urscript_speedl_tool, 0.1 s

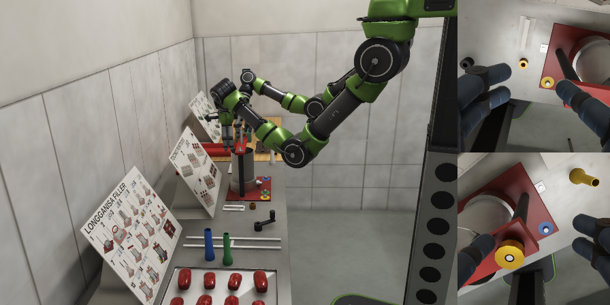R 40 529 1650, 0 100 0, 52 0 85, 70, tips 0 -44 146, 12 43 147, -12 43 147. L -26 492 1381, 2 100 -2, 3 2 100, 40, tips 0 29 146, 12 -28 147, -12 -28 147. Base. Camera 1567, -2 36 93, 100 5 0

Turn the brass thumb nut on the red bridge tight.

speedl(in_tool([0.023, 0.060, 0.001, 0.00, 0.00, 0.00]), a=5) # right
rq_move(114) # right
set_thumb([0.000, 0.000, 0.000]) # right
set_index([0.000, 0.000, 0.000]) # right
set_middle([0.000, 0.000, 0.000]) # right
speedl(in_tool([0.000, 0.000, 0.000, 0.00, 0.00, 0.00]), a=5) # left
rq_move(173) # left
set_thumb([0.000, 0.000, 0.000]) # left
set_index([0.000, 0.000, 0.000]) # left
set_middle([0.000, 0.000, 0.000]) # left
set_base([0.000, 0.000, 0.00])
